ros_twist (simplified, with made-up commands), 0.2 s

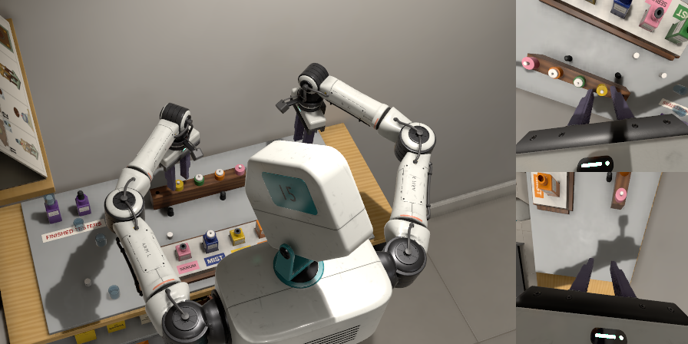R 569 -250 159, 0 0 -100, 100 0 0, 40. L 593 101 102, 0 0 -100, -50 87 0, 41. Base. Camera -544 404 1728, 54 -26 -80, -35 -94 7

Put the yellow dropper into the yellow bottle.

right_twist: {linear: {x: 0.000, y: 0.000, z: 0.000}, angular: {x: 0.00, y: 0.00, z: 0.00}}
right_gripper: {position: 0.040}
left_twist: {linear: {x: 0.000, y: 0.001, z: -0.069}, angular: {x: 0.00, y: -0.04, z: 0.00}}
left_gripper: {position: 0.017}
cmd_vel: {linear: {x: 0.000, y: 0.000}, angular: {z: 0.00}}
